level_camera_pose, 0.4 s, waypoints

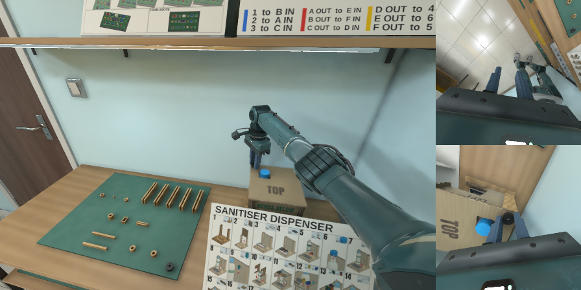R 146 441 615, 0 100 0, -35 0 94, 25. L -433 244 22, 0 100 0, 91 0 41, 31. Base. Head -24 30. Camera 673, 0 50 87, 100 0 0
R537610404500600500465500594025 L392561255500600500591500541031 B500500500 E500500

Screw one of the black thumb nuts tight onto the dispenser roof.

R536611404500600501504499600000 L392561256 E501501
